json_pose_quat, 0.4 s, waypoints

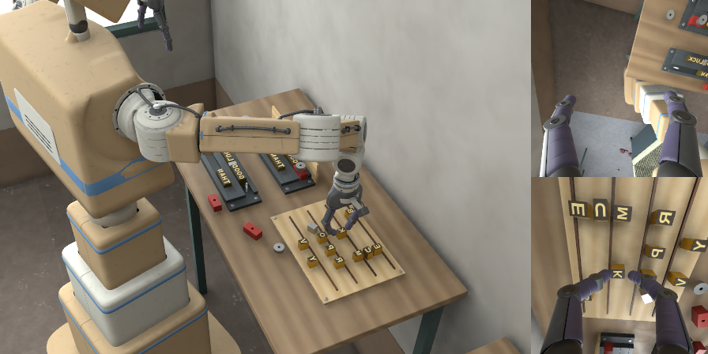R 413 -413 34, 0 0 -100, -98 21 0, 24, tips 0 -21 146, 0 20 147. L 347 298 276, 0 0 -100, 0 -100 0, 126, tips 0 75 146, 0 -74 147. Base. Camera -433 -1168 1239, 46 57 -68, 78 -63 0
{"right": {"position": [0.413, -0.413, 0.034], "rotation": [0.000, -0.628, 0.778, -0.001], "gripper": 0.024, "thumb": [0.000, -0.021, 0.146], "index": [0.000, 0.020, 0.147]}, "left": {"position": [0.347, 0.298, 0.276], "rotation": [0.000, -1.000, 0.000, 0.001], "gripper": 0.126, "thumb": [0.000, 0.075, 0.146], "index": [0.000, -0.074, 0.147]}, "base": [0.000, 0.000, 0.000]}

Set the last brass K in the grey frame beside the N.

{"right": {"position": [0.416, -0.412, 0.030], "gripper": 0.028, "thumb": [0.000, -0.023, 0.146], "index": [0.000, 0.022, 0.147]}, "left": {"position": [0.347, 0.299, 0.276], "rotation": [0.000, -1.000, -0.001, 0.000]}, "base": [0.000, 0.000, -0.001]}
